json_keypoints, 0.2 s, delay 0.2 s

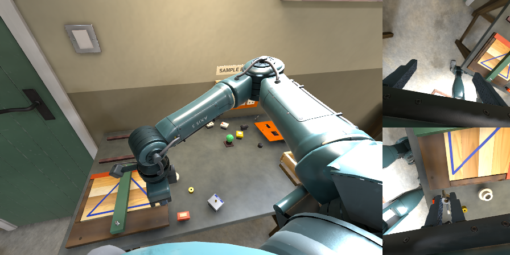R 322 -66 94, 0 -1 -100, 98 -20 0, 16. L 458 349 289, 0 0 -100, 0 -100 0, 110. Base. Head -28 39. Camera 105 -41 510, 68 -37 -63, -48 -88 0
{"right": {"points": [321.6, -64.9, 214.3, 304.2, -62.6, 94.2, 339.1, -69.9, 94.3]}, "left": {"points": [457.9, 348.4, 408.8, 458.1, 283.5, 288.7, 458.0, 413.5, 288.9]}, "base": [0.0, 0.0, 0.000], "head": [-0.497, 0.681]}

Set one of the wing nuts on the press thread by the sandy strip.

{"right": {"points": [331.3, 29.3, 212.6, 322.3, 31.9, 92.6, 341.7, 26.6, 92.7]}, "left": {"points": [457.9, 348.6, 408.3, 458.1, 283.7, 288.3, 457.9, 413.7, 288.3]}, "base": [0.2, 0.0, 0.000]}
